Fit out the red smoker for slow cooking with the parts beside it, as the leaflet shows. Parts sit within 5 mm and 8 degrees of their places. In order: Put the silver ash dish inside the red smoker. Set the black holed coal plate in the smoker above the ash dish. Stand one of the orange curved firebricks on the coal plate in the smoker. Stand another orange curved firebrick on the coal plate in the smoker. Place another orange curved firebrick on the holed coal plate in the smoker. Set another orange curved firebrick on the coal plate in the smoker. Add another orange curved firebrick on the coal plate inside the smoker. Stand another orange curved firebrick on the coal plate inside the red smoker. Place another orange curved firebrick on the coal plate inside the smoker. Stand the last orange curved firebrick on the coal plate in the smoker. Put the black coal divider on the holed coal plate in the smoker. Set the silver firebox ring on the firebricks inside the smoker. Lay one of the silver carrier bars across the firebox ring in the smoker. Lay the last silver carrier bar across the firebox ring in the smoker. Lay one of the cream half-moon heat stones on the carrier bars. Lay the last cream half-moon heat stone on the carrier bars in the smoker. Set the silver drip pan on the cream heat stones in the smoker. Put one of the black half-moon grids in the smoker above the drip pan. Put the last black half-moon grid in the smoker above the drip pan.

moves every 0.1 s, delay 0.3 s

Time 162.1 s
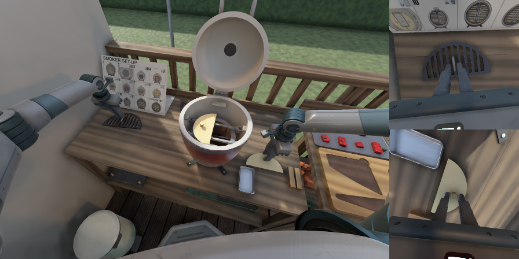C552 R588671340500600500504500600025e651563299 L394666404503598521599500487016e379580308 E491552

R500503499
hold
hold
hold
R499499499500500500460
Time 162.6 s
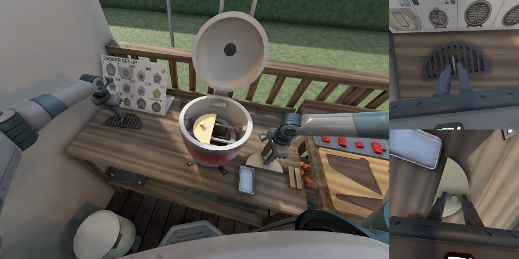C552 R588676340500600500504500600040e650565300 L394666404503598521599500487016e379580308 E491552

hold
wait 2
R500492499500501500500
R500480499500502500500
R500462500501507500500
R499445500500514500500
